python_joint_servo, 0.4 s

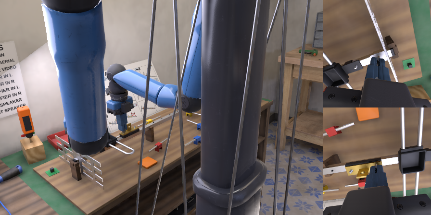R joints -9 6 97 0 -104 -171, 470 -156 132, 0 -1 -100, 0 100 -1, 2. L joints -26 12 89 -1 -100 172, 469 32 123, 1 1 -100, 55 84 1, 5. Torso joints 829. Base. Camera -421 512 666, 65 -65 -38, -72 -69 -4
right.servo_j([-0.155, 0.113, 1.695, -0.007, -1.810, -2.993])
right.gripper.move(0.002)
left.servo_j([-0.447, 0.205, 1.550, -0.012, -1.749, 3.008])
left.gripper.move(0.005)
torso.move(0.829)
base.move(0.000, 0.000, 0.000)

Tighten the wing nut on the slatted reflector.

right.servo_j([-0.154, 0.113, 1.693, -0.007, -1.809, -2.993])
right.gripper.move(0.000)
left.servo_j([-0.441, 0.206, 1.540, -0.003, -1.743, 3.004])
left.gripper.move(0.007)
